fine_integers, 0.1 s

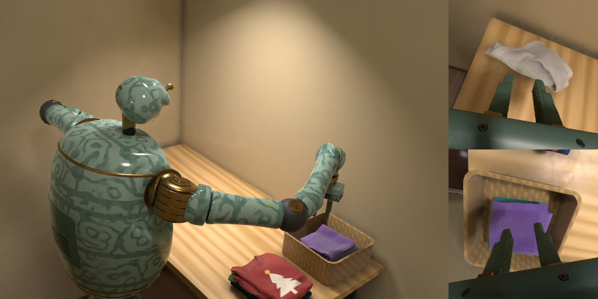R 592 -328 206, 0 0 -100, -38 92 0, 30. L 307 546 141, 7 69 -72, 99 5 13, 28. Base. Camera -548 -1109 1041, 60 68 -42, 76 -64 6
59184,-32760,20624,6090,-30794,7,3008,30667,54586,14118,-17161,-18960,-8303,2762,0,0,0

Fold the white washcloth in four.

59180,-32762,20616,6089,-30794,13,3008,30014,54825,13384,-16304,-20220,-8710,2762,0,5,2
